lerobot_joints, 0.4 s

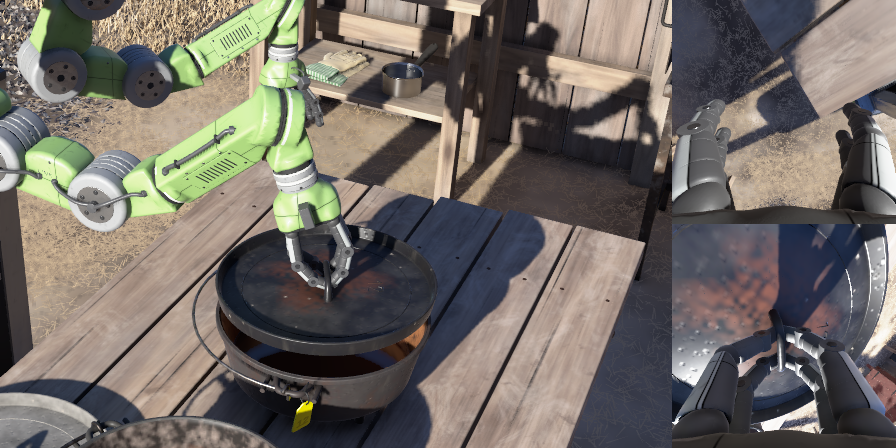R joints -6 42 25 64 126 143 103, 704 -124 198, 33 8 -94, 83 45 33, 0, tips 18 -9 146, 18 1 144, -18 2 145, -18 -7 147. L joints 53 -26 89 52 121 149 122, 328 506 71, 4 1 -100, -57 -82 -3, 126, tips 18 74 147, 18 -74 147, -18 -74 147, -18 74 147. Torso joints 598. Camera 1205 -1366 1091, -32 79 -52, 91 40 5
{"right_j1.pos": -5.8, "right_j2.pos": 42.0, "right_j3.pos": 24.7, "right_j4.pos": 64.0, "right_j5.pos": 126.2, "right_j6.pos": 143.2, "right_j7.pos": 103.3, "right_grip.pos": 0, "right_thumb_x.pos": 18.2, "right_thumb_y.pos": -8.6, "right_thumb_z.pos": 145.7, "right_index_x.pos": 18.4, "right_index_y.pos": 0.7, "right_index_z.pos": 144.1, "right_middle_x.pos": -18.4, "right_middle_y.pos": 2.2, "right_middle_z.pos": 144.6, "right_ring_x.pos": -18.4, "right_ring_y.pos": -7.0, "right_ring_z.pos": 146.8, "left_j1.pos": 52.9, "left_j2.pos": -26.0, "left_j3.pos": 88.9, "left_j4.pos": 52.0, "left_j5.pos": 121.0, "left_j6.pos": 149.0, "left_j7.pos": 122.0, "left_grip.pos": 100, "left_thumb_x.pos": 18.4, "left_thumb_y.pos": 74.0, "left_thumb_z.pos": 146.6, "left_index_x.pos": 18.4, "left_index_y.pos": -74.1, "left_index_z.pos": 146.5, "left_middle_x.pos": -18.4, "left_middle_y.pos": -74.1, "left_middle_z.pos": 146.5, "left_ring_x.pos": -18.4, "left_ring_y.pos": 74.1, "left_ring_z.pos": 146.5, "t1.pos": 598.4}

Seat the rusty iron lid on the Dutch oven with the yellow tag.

{"right_j1.pos": -5.6, "right_j2.pos": 42.2, "right_j3.pos": 25.9, "right_j4.pos": 63.6, "right_j5.pos": 124.9, "right_j6.pos": 144.8, "right_j7.pos": 101.7, "right_grip.pos": 0, "right_thumb_x.pos": 18.2, "right_thumb_y.pos": 19.5, "right_thumb_z.pos": 126.6, "right_index_x.pos": 18.4, "right_index_y.pos": -33.3, "right_index_z.pos": 115.7, "right_middle_x.pos": -18.4, "right_middle_y.pos": -33.6, "right_middle_z.pos": 115.2, "right_ring_x.pos": -18.4, "right_ring_y.pos": 33.7, "right_ring_z.pos": 114.6, "left_j1.pos": 53.2, "left_j2.pos": -26.2, "left_j3.pos": 88.9, "left_j4.pos": 52.3, "left_j5.pos": 121.2, "left_j6.pos": 148.8, "left_j7.pos": 121.9, "left_grip.pos": 100, "left_thumb_x.pos": 18.4, "left_thumb_y.pos": 74.0, "left_thumb_z.pos": 146.6, "left_index_x.pos": 18.4, "left_index_y.pos": -74.1, "left_index_z.pos": 146.5, "left_middle_x.pos": -18.4, "left_middle_y.pos": -74.1, "left_middle_z.pos": 146.5, "left_ring_x.pos": -18.4, "left_ring_y.pos": 74.1, "left_ring_z.pos": 146.5, "t1.pos": 599.4}
